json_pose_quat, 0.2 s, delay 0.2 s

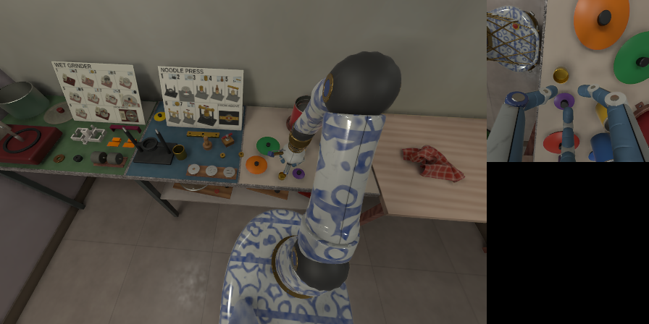R 449 1 90, 7 0 -100, 95 -30 6, 38, tips 0 -27 146, 23 13 147, -23 14 146. Base. Head 5 58. Camera 9 157 795, 53 5 -85, 9 -100 0
{"arm": {"position": [0.449, 0.001, 0.090], "rotation": [0.020, 0.807, 0.590, 0.027], "gripper": 0.038, "thumb": [0.000, -0.027, 0.146], "index": [0.023, 0.013, 0.147], "middle": [-0.023, 0.014, 0.146]}, "base": [0.000, 0.000, 0.000], "head": [0.089, 1.011]}

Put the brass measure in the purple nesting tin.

{"arm": {"position": [0.447, 0.000, 0.062], "rotation": [-0.003, 0.811, 0.586, -0.006]}}
